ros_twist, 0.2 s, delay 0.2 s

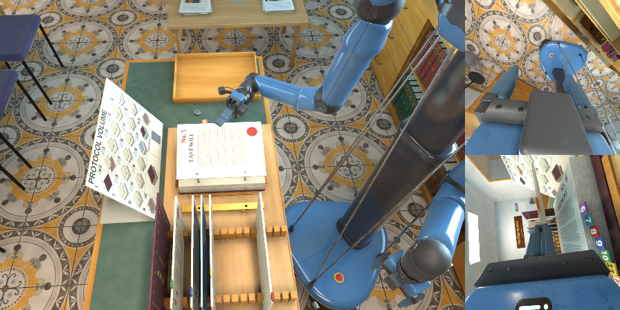R 403 -428 139, 89 44 -10, -5 -11 -99, 5. L 269 281 167, 0 0 -100, 0 -100 0, 94. Base. Camera 743 282 1105, -27 -49 -83, -88 48 1

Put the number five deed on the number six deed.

right_twist: {linear: {x: 0.002, y: -0.003, z: -0.001}, angular: {x: 0.00, y: 0.00, z: 0.00}}
right_gripper: {position: 0.000}
left_twist: {linear: {x: 0.000, y: 0.000, z: 0.000}, angular: {x: 0.00, y: 0.00, z: 0.00}}
left_gripper: {position: 0.094}
cmd_vel: {linear: {x: 0.000, y: 0.000}, angular: {z: 0.00}}
